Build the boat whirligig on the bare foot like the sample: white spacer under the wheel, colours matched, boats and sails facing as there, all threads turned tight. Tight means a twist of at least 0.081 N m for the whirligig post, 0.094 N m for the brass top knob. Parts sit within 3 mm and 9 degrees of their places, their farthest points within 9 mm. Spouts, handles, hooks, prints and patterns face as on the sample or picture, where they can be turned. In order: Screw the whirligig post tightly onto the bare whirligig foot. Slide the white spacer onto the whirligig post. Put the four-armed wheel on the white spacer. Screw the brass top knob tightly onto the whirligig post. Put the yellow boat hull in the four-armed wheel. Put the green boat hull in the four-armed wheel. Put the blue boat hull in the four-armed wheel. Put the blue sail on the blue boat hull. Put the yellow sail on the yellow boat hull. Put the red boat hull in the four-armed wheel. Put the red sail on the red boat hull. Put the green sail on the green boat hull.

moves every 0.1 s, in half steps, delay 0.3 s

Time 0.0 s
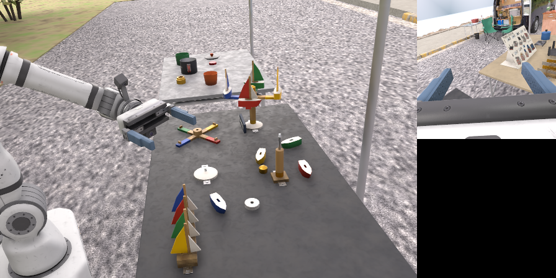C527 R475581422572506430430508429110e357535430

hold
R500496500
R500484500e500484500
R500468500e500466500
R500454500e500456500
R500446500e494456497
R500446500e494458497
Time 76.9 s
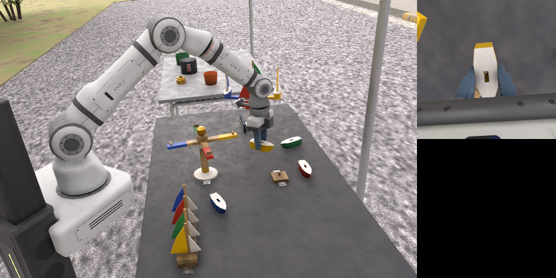C527 R536660540502600501556498583031e465547513

R483468484502430500500
R483470486502430500500
R481470490500428500500
R479468492500428500500
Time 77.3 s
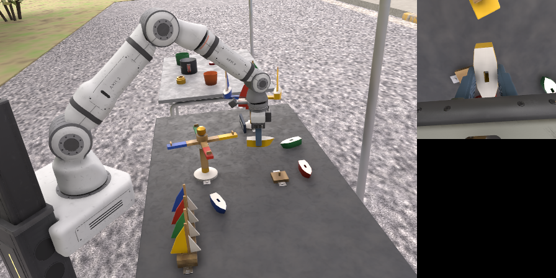C527 R534653537501600502507498600031e462542510

R478468496500428502500
R476470496500428502500
R474472499500428502500
R474472503502428500500
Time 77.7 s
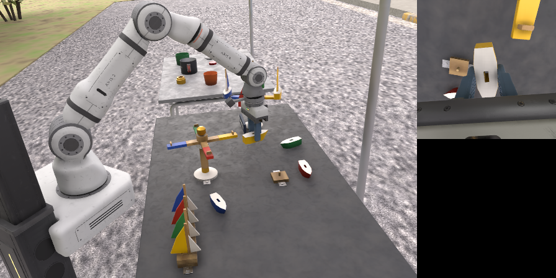C527 R530647534500600502457498590031e458537508

R473474505502428500500
R471476505500428500500
R469478509500430502500
R471478513500430502500
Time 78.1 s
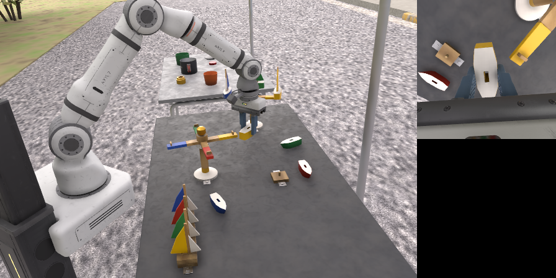C527 R525641535498600502418497557031e453532507

R468482517500432502500
R464486518500436500500
R466496521500454500500
R470506521500472500500
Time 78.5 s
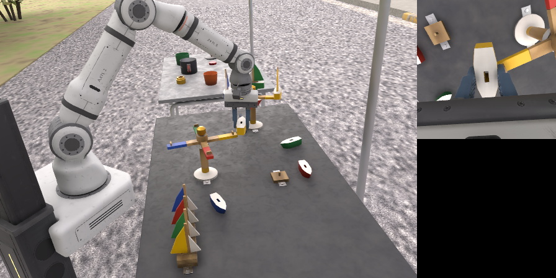C527 R518637537497600500401497510031e448528507

R484508515500486502500
hold
R500500498502500500500
hold
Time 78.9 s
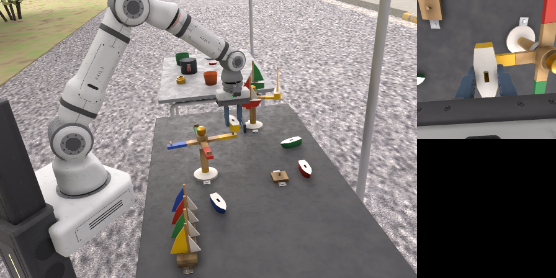C527 R512636541497600499402497480031e444526508

hold
R500508500
R498518502
R498520500
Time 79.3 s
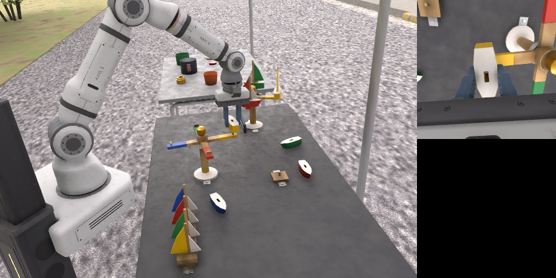C527 R512637541496600500402496479031e444526509

R500516500
R500512500
R498512500
R498512500
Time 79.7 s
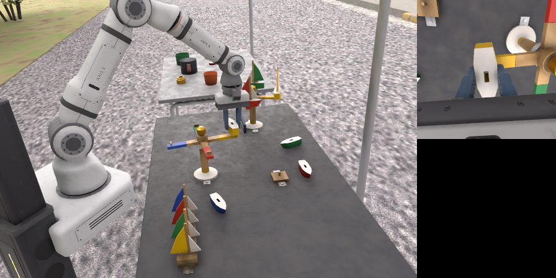C527 R511640541496600499402496479031e445527509

R498512498
R498510500
hold
hold
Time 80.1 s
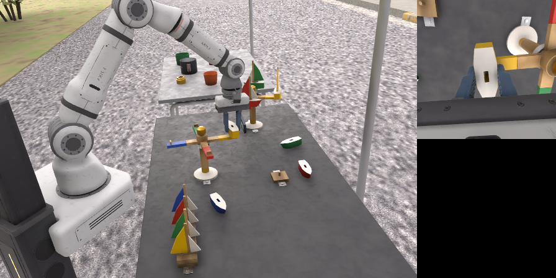C527 R511642541497600500402496479031e446528510

hold
R498510498498500502500
R498516498498500504500
R498520498
R498518498
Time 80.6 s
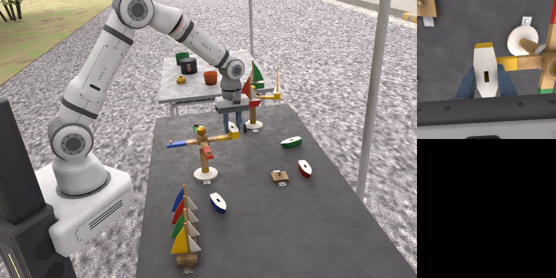C527 R511643541497600499402497479031e446528510

hold
hold
R498512500
R498510500500500502500
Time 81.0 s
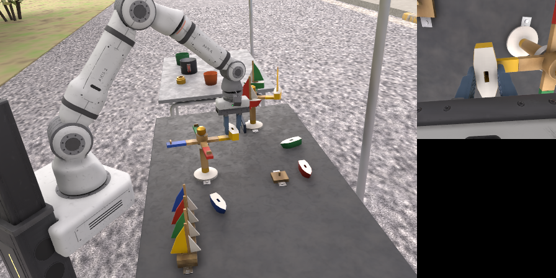C527 R511645541495600499402495479031e448529510

R498514500
R498518500
R498522500
R498526500
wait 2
R498518500
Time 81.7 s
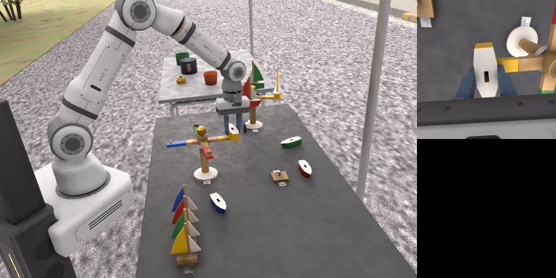C527 R511645541495600499402494479031e448529511

R498512500
R498518500
R498524500
R498530500
R498534500
hold
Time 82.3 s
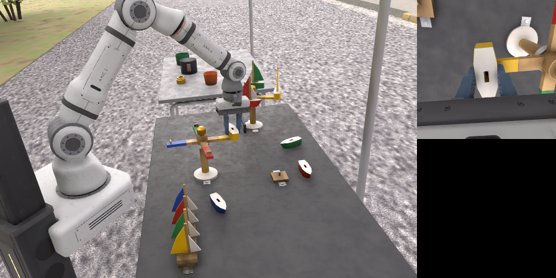C527 R511645541495600499402495479031e448529510

R498534500
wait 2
R498508500501500492500
R498488500504500484519
R498484500503500486500
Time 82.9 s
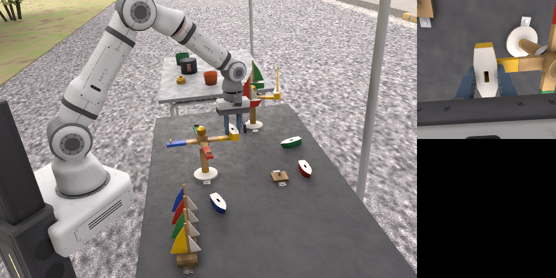C527 R511645541494600499402494479031e448530511

R500488500501500492500
hold
hold
hold
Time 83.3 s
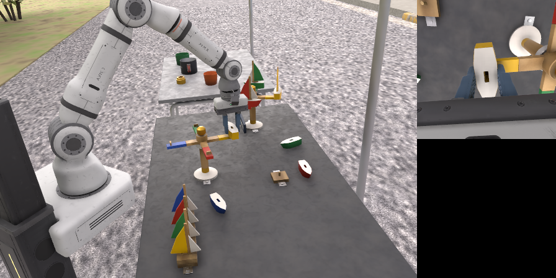C527 R511643541501600501402501479031e444527509

hold
hold
R500498500500500500504
R500482500
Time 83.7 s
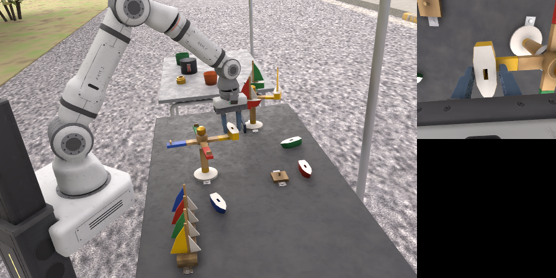C527 R511642541502600500402502479044e444526509

R504464502500498500500
R527452515496490500500
R553456529490476497500
R582478542481454492500
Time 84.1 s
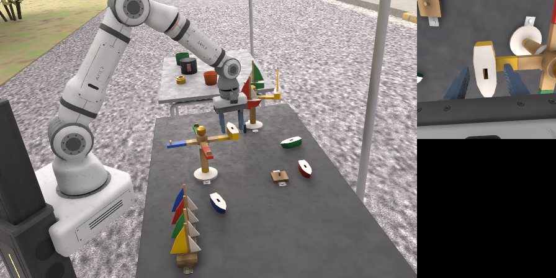C527 R511641541502600500402502479054e443526509

R597502550473434487500
R603520553472422483500
R603530555474420479500
R603536555477420474500
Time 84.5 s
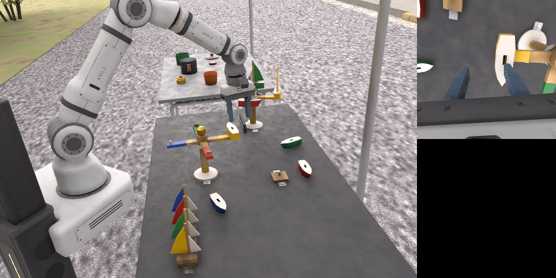C527 R521633547505600494407503462054e446529512

R603542557481418470500
R601548558485418466500
R597554558489418465500
R589562557496418463500
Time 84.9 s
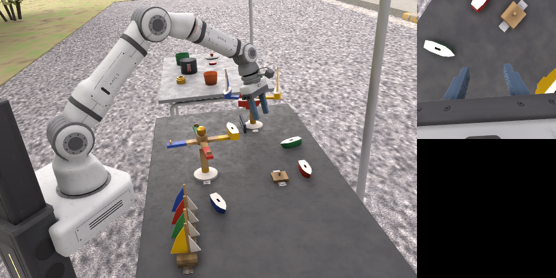C527 R543638558526595483442501419054e456542524

R581570556501420466500
R567578549505428468500
R552582539507440473500
R530572525506460482500
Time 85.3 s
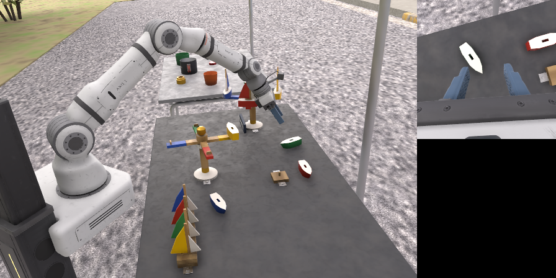C527 R563649570553585498497500400054e462553528

R515552512505480492500
R506526505
hold
hold
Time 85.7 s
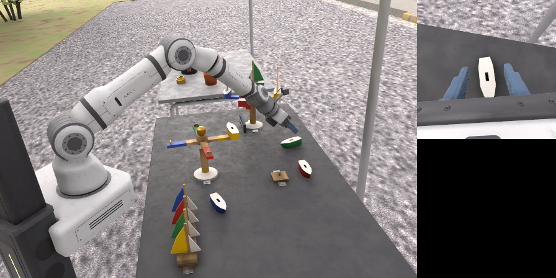C527 R574665578563574525538499407054e471566528

R498500498
hold
hold
hold
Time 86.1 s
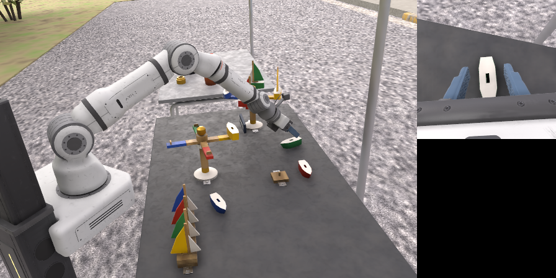C527 R574668579563573528540500409054e472569528

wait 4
R500516500
R500532500
R500544500
R502540500500500498488
R500534498
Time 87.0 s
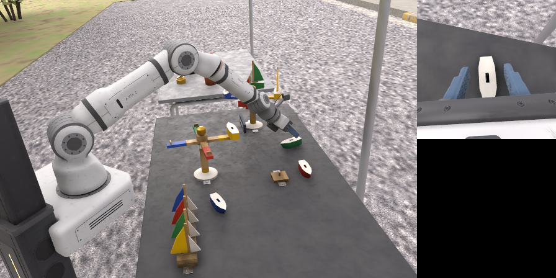C527 R574669578563573528540500409054e472569528

R500524500500500498460
R498514500500500498460
R498506500500500498460
R500502500
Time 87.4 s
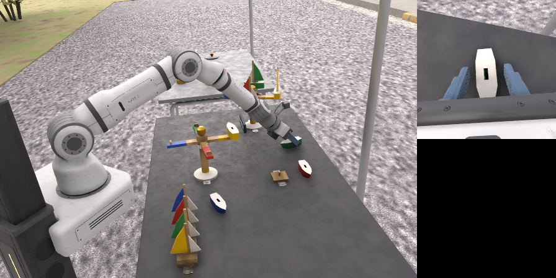C527 R574678578562573528541500409054e474575529

R500500500500500498460
R500500500500500500461
R500498498
R500490498
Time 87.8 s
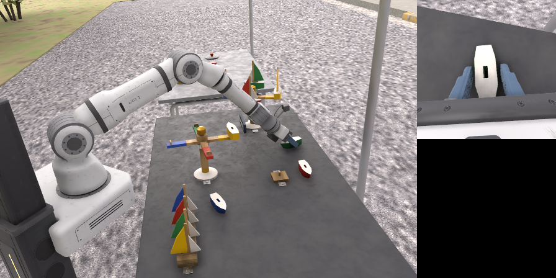C527 R574680578563573527541500409039e475576529

R498476500
R486450499
R472430495
R453420491500502500500
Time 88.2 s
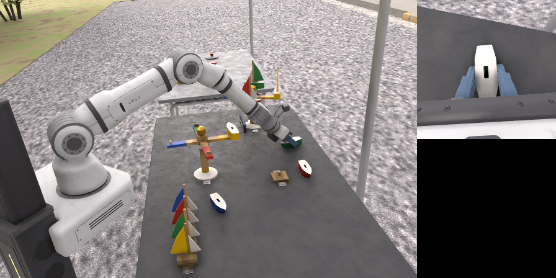C527 R574679578563573528541500409031e475576529

R435426489498506500500
R423432488498506498500
R415438485498506498500
R407444485500506500500
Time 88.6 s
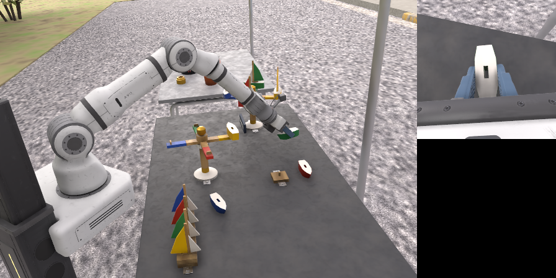C527 R569667577563573527540500408031e470564527

R405448484500508500500
R403454484498508500500
R401458482498508500500
R399460482498506502500
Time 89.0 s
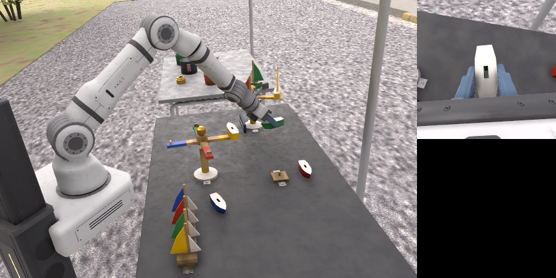C527 R552653575565572524536498407031e458546526

R399462484498506502500
R399466484498508500500
R397468484498508500500
R397470484498506500500
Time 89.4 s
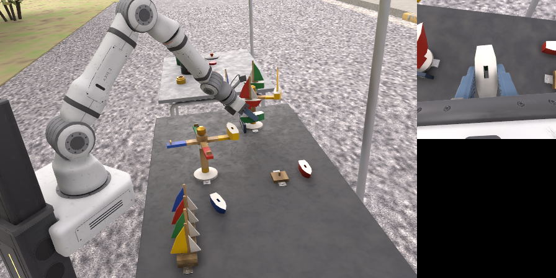C527 R532644572566572520531498405031e443532523

R395474481498506500500
R395478483498508500500
R395482483498508502500
R397490484
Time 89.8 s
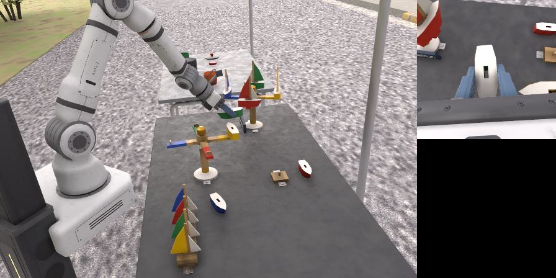C527 R511636569567572516527497404031e429522519

R405500484500504502500
R431512489
R456520496
R482516498
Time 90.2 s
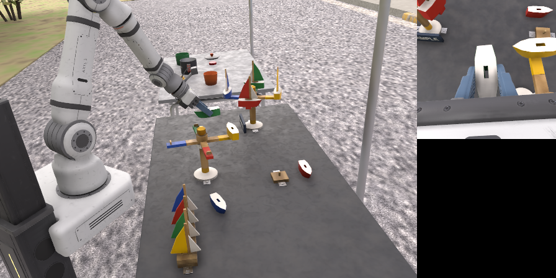C527 R489633566568573512522496403031e415515515

R494506499
hold
R500500500
hold
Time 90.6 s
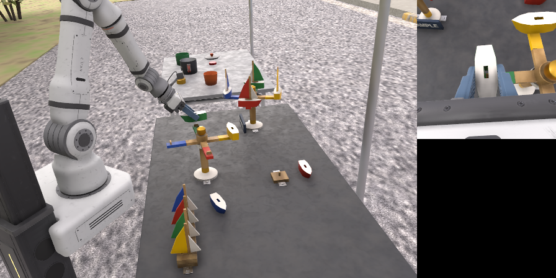C527 R479635564567573512521496402031e412515515

hold
R500510500498500500500
R500520500
R502522502498500500500
R502516500
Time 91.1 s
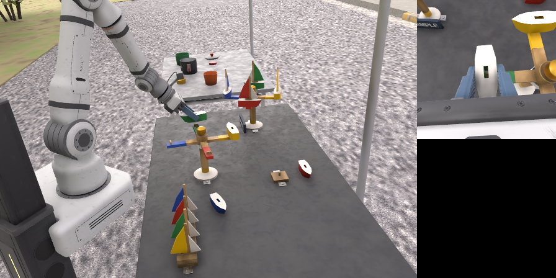C527 R479636564567573512521496402031e412515515

R500514498
R498512498
R498512500
R500514498
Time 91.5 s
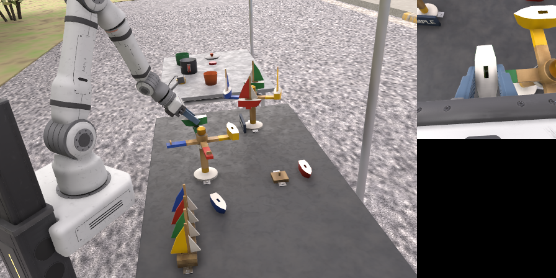C527 R479640564567573511521495402031e414516519

hold
R500506498
hold
hold
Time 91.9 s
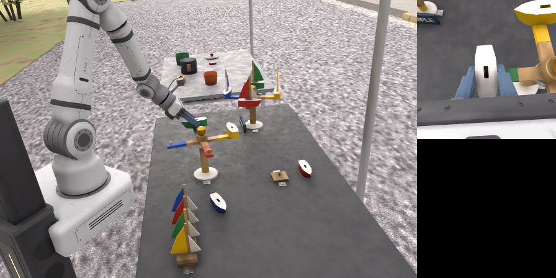C527 R479642564567573511521495402031e415517521

R502510500498500500500
R502516500
R502516498498500502500
R502512498
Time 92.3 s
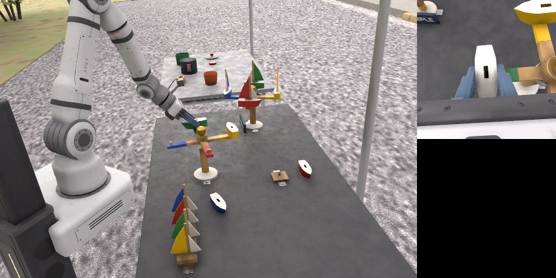C527 R479642564568573511521495402031e415518521

R502512498
hold
hold
R500500498506500503500
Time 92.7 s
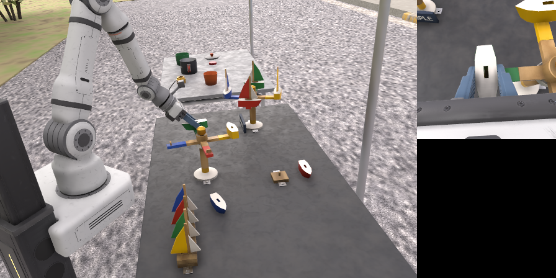C527 R479644564567573511521494402031e416518522

R500490498512500503519
R500490500510500503500
R500494500
hold
hold
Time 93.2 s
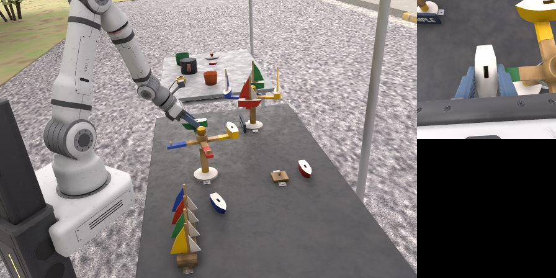C527 R479643564567573514522499402035e416518520

hold
R500496500500500500504
R500480500
R504460496
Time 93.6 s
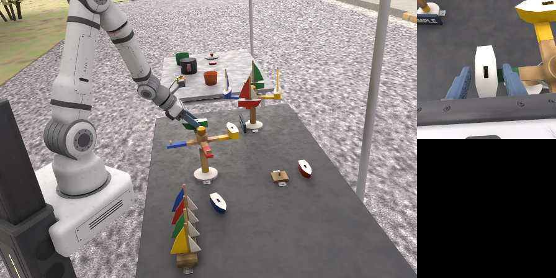C527 R479642564566573515522500402050e415517519

R524446476500506502500
R551444455499514508500
R569458429498530516500
R571476411500542522500
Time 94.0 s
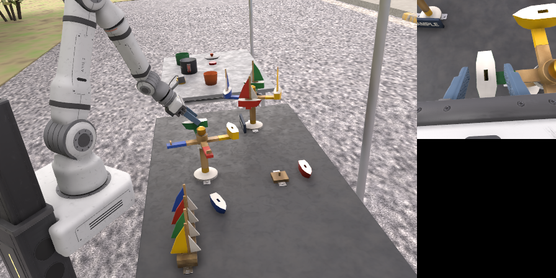C527 R480637563566574514521500402054e413515516

R565494396499550526500
R558504387501554528500
R544516380505556531500
R530524376509558529500
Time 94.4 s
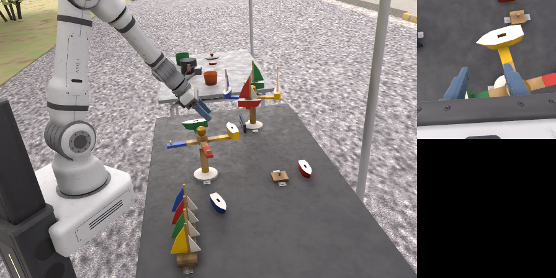C527 R494629548558581500498501400054e414512506

R517532375511558527500
R502540378513556527500
R489552384516556526500
R481562392518556524500
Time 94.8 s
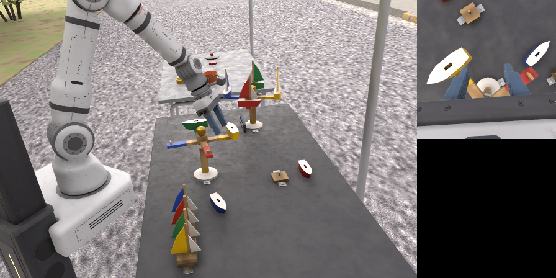C527 R502633522537592485459501409054e421513501

R474576403520556520500
R470586417522556518500
R472596435521548514500
R476598455515538510500
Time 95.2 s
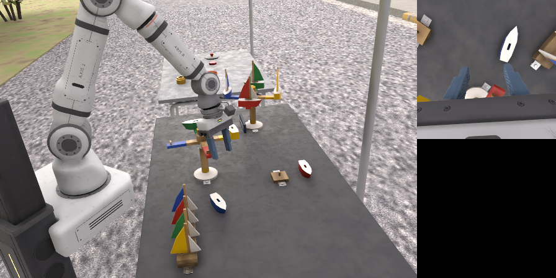C527 R500645499513598487426501432054e431516494

R484582476510522505500
R493556491504510502500
R498528496
R500510500
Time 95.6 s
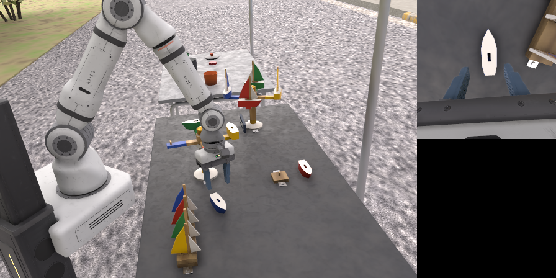C527 R495665486501600499409501459054e446524486

hold
hold
R500514500
R500530500
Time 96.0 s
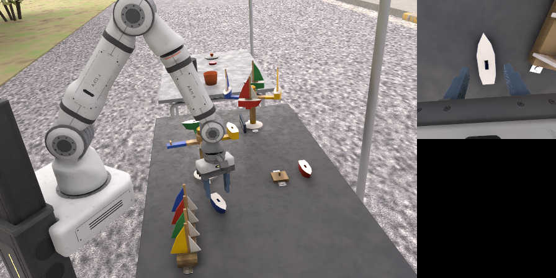C527 R494670485501600500408501461054e452528485

R500540500
R500540500500500500488
R498534500
R500524500500500500460
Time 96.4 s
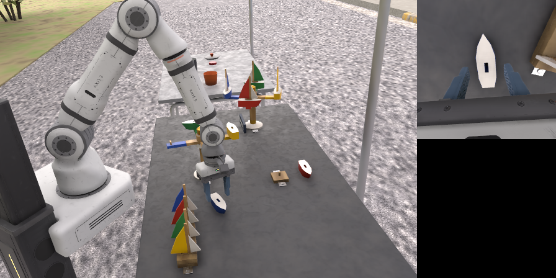C527 R494674486501600499408501461054e455530485

R500514500500500500460
R500506500500500500460
R500502500500500500467
hold
